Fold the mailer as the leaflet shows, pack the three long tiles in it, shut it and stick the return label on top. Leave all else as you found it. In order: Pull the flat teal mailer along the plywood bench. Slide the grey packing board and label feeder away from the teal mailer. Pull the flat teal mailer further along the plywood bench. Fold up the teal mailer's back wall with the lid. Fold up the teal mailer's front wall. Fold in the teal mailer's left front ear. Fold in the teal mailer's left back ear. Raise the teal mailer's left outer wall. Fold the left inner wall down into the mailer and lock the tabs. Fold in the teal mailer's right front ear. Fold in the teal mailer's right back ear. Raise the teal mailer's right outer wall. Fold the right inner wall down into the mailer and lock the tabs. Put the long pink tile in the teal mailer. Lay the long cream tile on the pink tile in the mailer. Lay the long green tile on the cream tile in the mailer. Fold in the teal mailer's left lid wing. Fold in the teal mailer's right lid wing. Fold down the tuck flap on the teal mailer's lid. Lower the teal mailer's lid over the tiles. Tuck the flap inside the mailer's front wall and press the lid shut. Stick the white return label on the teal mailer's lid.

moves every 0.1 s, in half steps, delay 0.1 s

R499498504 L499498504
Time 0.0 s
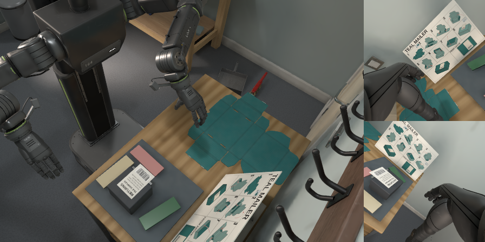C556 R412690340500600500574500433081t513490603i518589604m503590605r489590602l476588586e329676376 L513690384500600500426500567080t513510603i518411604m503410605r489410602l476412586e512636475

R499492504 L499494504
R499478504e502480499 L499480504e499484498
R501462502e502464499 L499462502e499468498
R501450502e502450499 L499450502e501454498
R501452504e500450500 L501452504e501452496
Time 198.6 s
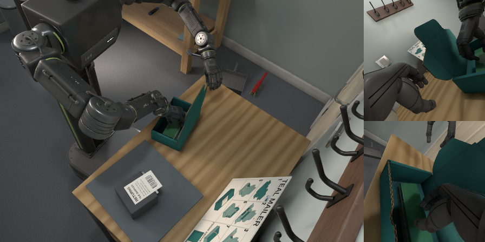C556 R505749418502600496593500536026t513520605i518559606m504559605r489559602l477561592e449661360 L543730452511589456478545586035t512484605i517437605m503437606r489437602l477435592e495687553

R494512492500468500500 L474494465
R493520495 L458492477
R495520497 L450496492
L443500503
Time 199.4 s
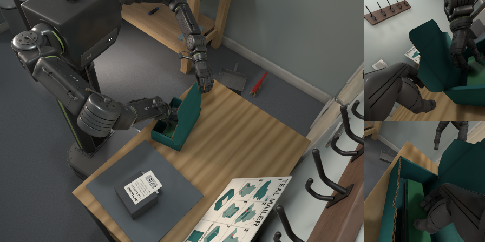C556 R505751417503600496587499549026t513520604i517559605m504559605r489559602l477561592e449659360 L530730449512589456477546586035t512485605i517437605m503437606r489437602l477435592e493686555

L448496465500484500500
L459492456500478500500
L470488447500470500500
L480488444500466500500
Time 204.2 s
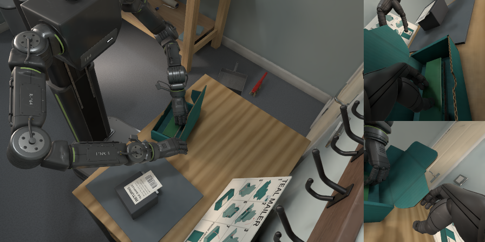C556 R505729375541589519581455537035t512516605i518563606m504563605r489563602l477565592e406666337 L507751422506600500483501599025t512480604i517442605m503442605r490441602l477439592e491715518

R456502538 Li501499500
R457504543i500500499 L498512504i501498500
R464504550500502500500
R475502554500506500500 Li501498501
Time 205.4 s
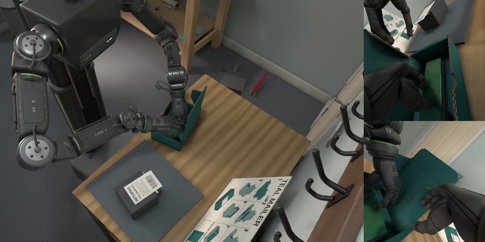C556 R503728396545589507588455514035t512515605i518564606m503561605r489563602l477565592e408682342 L507751421506600501483500599025t512480605i517442605m503442605r490441602l477439592e491715518

R547504544500526500500i500501500 Li501496501
R547506539500520500500i499499500m500504501
R543508530500516500500i499498500
R537506516500514500500m500504501 Lt503501500
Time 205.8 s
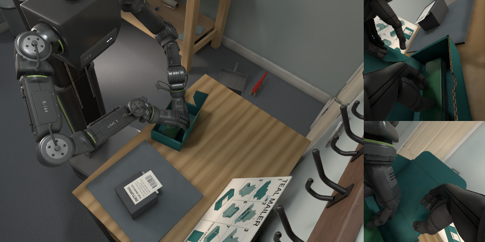C556 R510729402545589502589455503036t512515605i518564606m503563605r489563602l477565592e417688348 L507751422506600500483501599025t512480604i518442605m503442605r490441602l477439592e491715518

R525504508r500501500
R508502501500502500500
R477498485500488500500e475480479
R445494465500474500500m501503500e438458456 Li500495501
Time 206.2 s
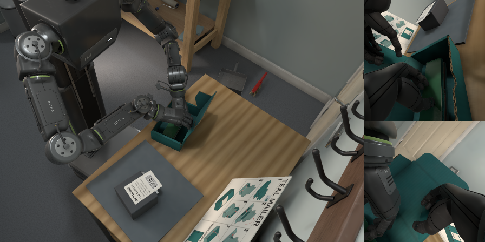C556 R512730403546589501589454501036t512515605i518563606m503564606r489563602l477565592e419689349 L507751422506600500483501599026t513480604i518442605m503442605r490441602l477439592e491715518

R421492448500464500500e406442442
R410492437500460500500e392434444 Li499496501
R404498434500458500500m499500500e388432452 Lt501501501
R411502436500458500500
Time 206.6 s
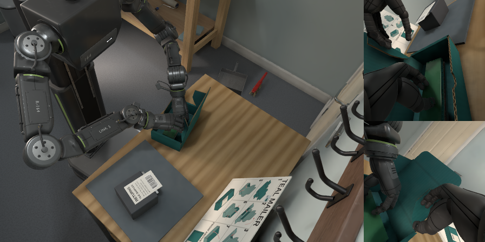C556 R500729395545589509587454518036t512515605i518563606m504565606r489563602l477565592e404680341 L507751422506600500484501599026t513480604i517442605m503442605r490441602l477439592e491715518

R432504452501468502500m499499500 Li500495501
Rm500498500 Li500495500
hold
hold
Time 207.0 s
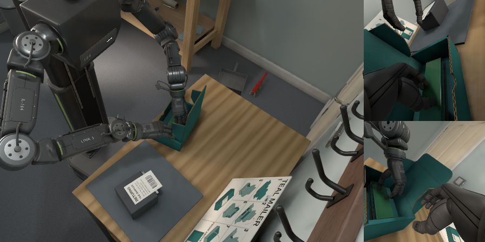C556 R492729389543589515584454529036t512515605i518563606m503564605r489563602l477565592e395674338 L507751422506600500483500599026t513480605i517440605m503442605r490441602l477439592e491715518

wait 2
Li500498501
Lt500502500i500499501
R501500502
hold
Li501499500
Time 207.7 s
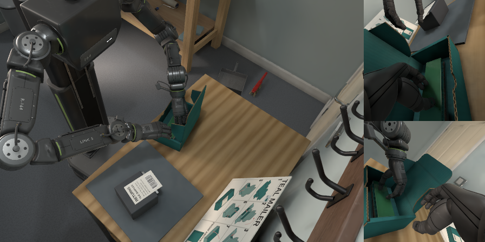C556 R492729389543589516584455530035t512515605i518563606m503563605r489563602l477565592e395674338 L507751421506600500483501599027t513481604i517440605m503442605r490441602l477439592e491715518

R501500502
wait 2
R482468522500514497500t500498500i500502500m500502500r500503500l500503500 L494482508t499498500i500501500m500502500r500502500l500502500
R463436543501528494500t500492500i500508500m500508500r500508500l500508500 L486454511m500501500
R451410563501538492500t500487500i500513500m500513500r500513500l500511499 L478426521t500493499i500504500m500502500
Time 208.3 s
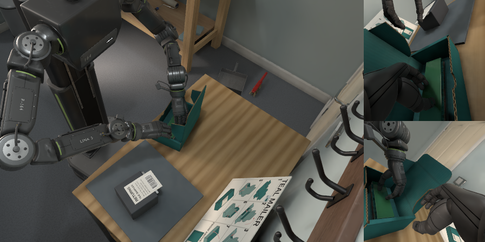C556 R490726391544589514585454525040t512513605i518566606m503566606r489566602l477569592e393675338 L507749422505600501483500599025t513480604i518440605m503443605r490442602l477440592e491715518

R453404572501544489500t500483500i500517500m500517500r500516500l500512497 L471412531t500493498i500504499e527472524
R484424575500546487500t500482499i500517499m500518500r500518500l500512495e552548519 L478420552498504501500t500500501i500501500e534454547
R524450576500546484500t501486498i500513498m500514499r500512500l499511495e603574537 L492436569497506503500t500503501i500501500e532444570
R565476579499546483500r500508499l500507497e642594562 L510456582495510504500e522436590
